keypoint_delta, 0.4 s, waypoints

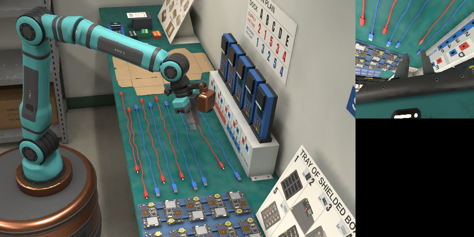R 93 927 1295, 36 91 -21, 50 0 86, 27. Base. Camera 1098, 2 57 82, 100 -3 0

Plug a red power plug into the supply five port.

R558580528486468440516469414 B500500500
